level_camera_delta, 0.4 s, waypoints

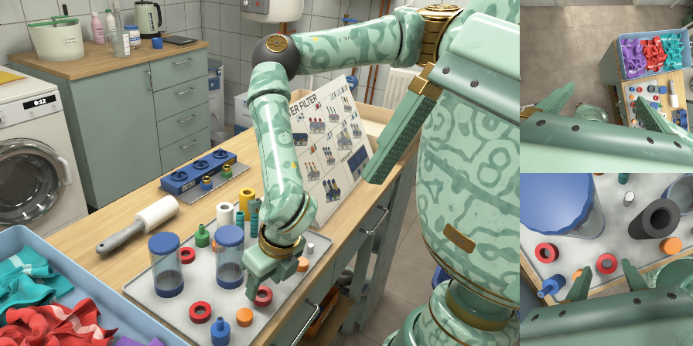R 24 553 520, -14 98 17, 74 -1 67, 54. L 129 155 210, -41 91 -11, -52 -13 84, 110. Base. Camera 598, 1 51 86, 100 -3 0

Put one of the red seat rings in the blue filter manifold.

R500520501500500500500 L500500500 B500500500
